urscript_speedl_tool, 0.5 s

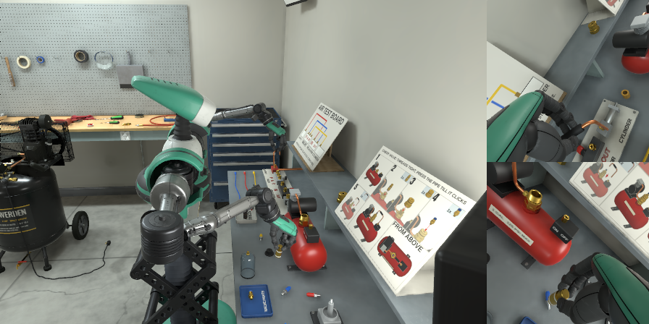R 125 643 862, -11 99 -1, 97 11 19, 7, tips 15 35 124, 25 57 126, 6 55 125, -10 43 56, -22 42 51. L 170 516 1483, 1 100 0, -89 0 45, 8, tips 15 -35 124, 23 -58 125, 6 -58 125, -10 -43 56, -22 -42 51. Base. Camera 818, 0 37 93, 100 0 0

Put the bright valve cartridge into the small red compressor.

speedl(in_tool([0.159, 0.139, -0.108, -0.18, -0.02, -0.05]), a=5) # right
rq_move(255) # right
set_thumb([0.000, 0.000, 0.000]) # right
set_index([0.000, 0.000, 0.000]) # right
set_middle([0.000, 0.000, 0.000]) # right
set_ring([0.000, 0.000, 0.000]) # right
set_little([0.000, 0.000, 0.000]) # right
speedl(in_tool([0.000, 0.000, 0.000, 0.00, 0.00, 0.00]), a=5) # left
rq_move(255) # left
set_thumb([0.000, 0.000, 0.000]) # left
set_index([0.000, 0.000, 0.000]) # left
set_middle([0.000, 0.000, 0.000]) # left
set_ring([0.000, 0.000, 0.000]) # left
set_little([0.000, 0.000, 0.000]) # left
set_base([0.000, 0.000, 0.000])
